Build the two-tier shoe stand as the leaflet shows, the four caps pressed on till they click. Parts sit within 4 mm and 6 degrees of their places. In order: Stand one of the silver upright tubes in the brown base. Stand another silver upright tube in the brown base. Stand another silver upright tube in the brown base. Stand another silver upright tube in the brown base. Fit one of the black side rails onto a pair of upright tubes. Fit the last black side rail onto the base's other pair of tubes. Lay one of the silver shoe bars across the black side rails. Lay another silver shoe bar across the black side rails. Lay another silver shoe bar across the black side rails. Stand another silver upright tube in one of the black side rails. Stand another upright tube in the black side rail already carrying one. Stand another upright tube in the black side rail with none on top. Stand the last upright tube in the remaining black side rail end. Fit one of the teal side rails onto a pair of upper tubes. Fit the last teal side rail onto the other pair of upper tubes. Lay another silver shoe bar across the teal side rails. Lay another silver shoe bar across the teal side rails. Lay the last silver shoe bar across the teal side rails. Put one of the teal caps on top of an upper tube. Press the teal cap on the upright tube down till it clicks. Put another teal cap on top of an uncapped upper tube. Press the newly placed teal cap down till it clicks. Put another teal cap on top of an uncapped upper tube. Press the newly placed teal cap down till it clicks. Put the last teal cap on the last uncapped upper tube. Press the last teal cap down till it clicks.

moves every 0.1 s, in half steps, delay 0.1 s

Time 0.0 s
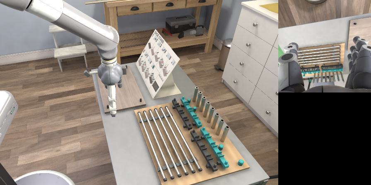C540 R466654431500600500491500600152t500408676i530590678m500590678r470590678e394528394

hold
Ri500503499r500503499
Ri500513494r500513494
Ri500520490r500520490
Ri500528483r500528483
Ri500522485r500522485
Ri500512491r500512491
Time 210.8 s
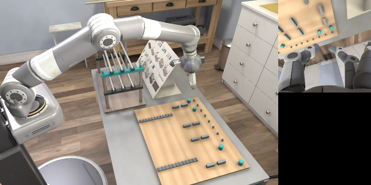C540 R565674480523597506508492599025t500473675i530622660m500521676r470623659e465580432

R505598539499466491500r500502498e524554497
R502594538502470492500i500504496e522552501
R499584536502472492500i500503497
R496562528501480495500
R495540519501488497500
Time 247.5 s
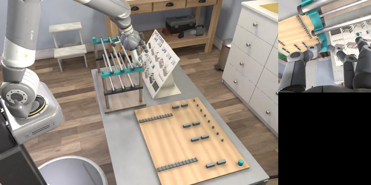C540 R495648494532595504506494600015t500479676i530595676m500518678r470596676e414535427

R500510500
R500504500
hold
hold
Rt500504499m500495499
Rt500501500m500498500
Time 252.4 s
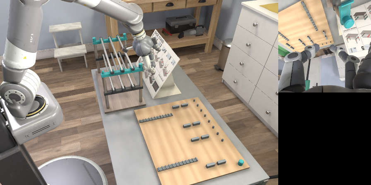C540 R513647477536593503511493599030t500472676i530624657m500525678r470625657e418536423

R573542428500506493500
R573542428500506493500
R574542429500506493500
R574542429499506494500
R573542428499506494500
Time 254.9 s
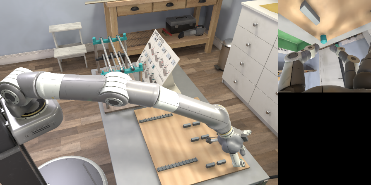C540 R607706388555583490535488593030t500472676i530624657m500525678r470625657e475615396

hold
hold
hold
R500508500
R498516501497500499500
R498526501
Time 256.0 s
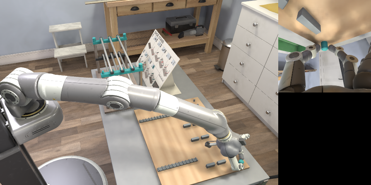C540 R607713388556582489534489593021t500476676i530624657m500520678r470625657e476620398

Rt500502499i500499501m500495498r500499501
R499504503t500506498i500494505m500488495r500494505
R499494503t500510496i500493506m500481492r500493506
R496478505t500511495i500492506r500493506
R481454511t500510496i500492506m500485494r500492506
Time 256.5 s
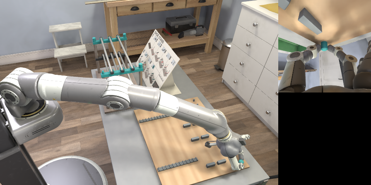C540 R607713388556582489534489593016t500478676i530620661m500517677r470620660e476620398

R463438520t500506498i500492506m500491497r500492506
R446432531500498500500t500505499i500492505r500492506
R434434538501496502500t500507498i500492505m500489496r500492505
R427434542t500509497i500492505m500486495r500492505e459384509
R424434544501498502500t500510496i500492505m500485494r500493504
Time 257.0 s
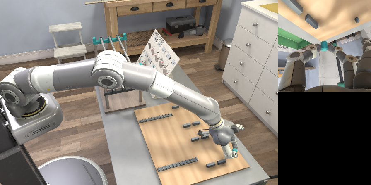C540 R596697395557582490533489594016t500478675i530608669m500518678r470609669e470592398

R423436547t500511496i500492505m500483493r500493504
R423440547499496503500t500512496i500493504m500482493
R421440548t500511496r500496502
R420442546501498502500r500497501
R419444552501498502500
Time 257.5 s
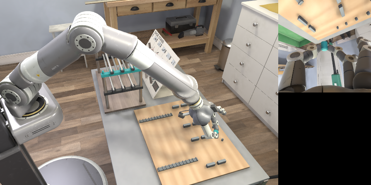C540 R574680406557582491531488594015t500479675i530598675m500517678r470600674e456565406

R418446550499498503500i500499500r500497501
R419448552499496503500r500497501
R418450550
R416454551501498502500i500498500r500498501
R415456552
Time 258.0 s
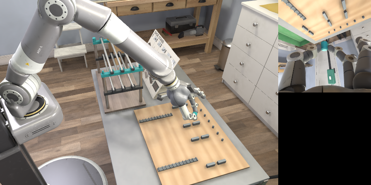C540 R551665420557582493528488595015t500479675i530596676m500517678r470595676e436546414

R415458552499496503500
R414458555
R414462555498498501500
R412464556498498501500
R411466554499496503500
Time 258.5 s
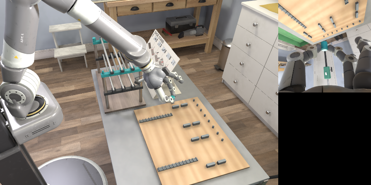C540 R527653433557582495526488596015t500479675i530594676m500517678r470594676e413534420

R411468554
R409472555501498502500
R410476560
R409478558498496501500
R409480558
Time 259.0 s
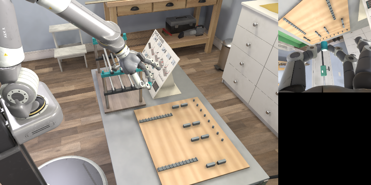C540 R502645448557582496524488596015t500479675i530594676m500517678r470594676e390529419

R409484558501496502500
R409486558
R406490557499498503500
R407494559499496503500e447504490
R408498561
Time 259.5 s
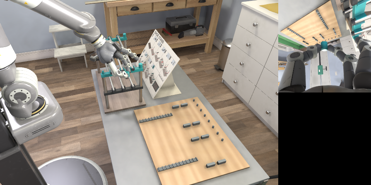C540 R476641462557582498521488597015t500479675i530594676m500517678r470594676e372529414

R407502559501498502500
R409504558501496502500
R417508553
R438510540499498503500
R461510528
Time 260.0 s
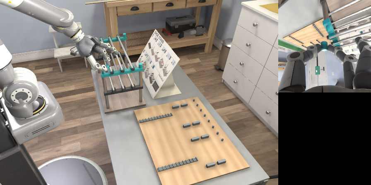C540 R452642477558582500519487597015t500479675i530594676m500517678r470594676e362530412

R482506516t500509497m500484494
R494502506t500506498i500500501m500490496r500499500
Rt500504499m500492498
Rr500501500
R501500502m500492497
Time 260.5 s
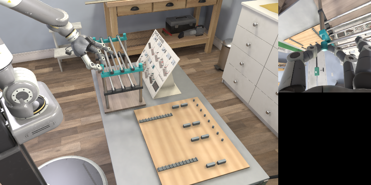C540 R446643480557582499518488598016t500479675i530595676m500518678r470593677e363530412

R501504502497498499500i500501499
R504510502
R504516502498500501500
R500520500
R500520500
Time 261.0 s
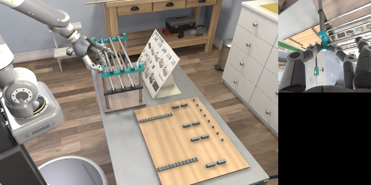C540 R447645481557582499518489598016t500478676i530595676m500518678r470595676e366529414

R500520500
R500518500
R500512500
hold
R500502500
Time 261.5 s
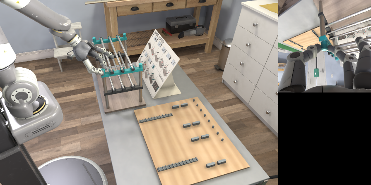C540 R447650481557582499518490598016t500478676i530595676m500518678r470595676e370529417

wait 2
R500500500m500493498
Rt500502499m500497499
Rt500499500m500501500
Rt500498500m500502500
Rt500497500m500503500
R502498499t500496500m500504500
R500488500t500496500
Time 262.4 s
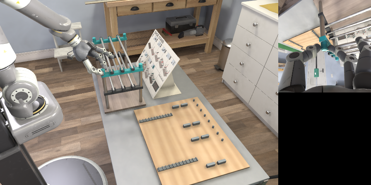C540 R447650481556583499518490598021t500476676i530595676m500521678r470595676e370529417

R500480500t500504500i500529481m500495500r500529480
R500472500t500504500m500495500
R500472500m500495500r500524483
R500482500t500504500i500509493m500494500
R500494500t500504500
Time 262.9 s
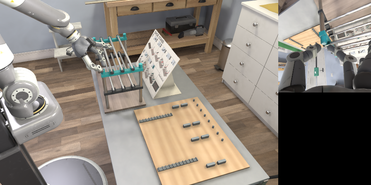C540 R447644481556583499518489598017t500478676i530623658m500518678r470623658e365529414

Rt500504500m500494500
Rt500504500m500494499
R499502498t500504501m500494500
Rt500504500m500495500
R500502500t500505500
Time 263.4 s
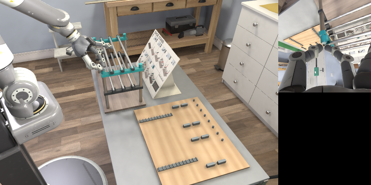C540 R446644480556583499518489598003t500483676i530625657m500509678r470624657e365529413

R500504500t500505500
Rt500505500
R502504499t500503500
R500506500t500503498i500496503m500494497r500497503
R500508500t500503498i500494506m500494497r500495504
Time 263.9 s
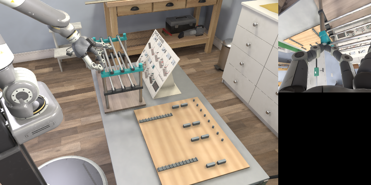C540 R447645480556583499518489598000t500488676i530625657m500508679r470624657e365529414

R499512498t500505498i500493506m500489496r500495505
R500518496i500495504r500494505
R500520496
R499524498t500504498i500497502m500487494r500498502
R501526497t500505498m500485493r500497502
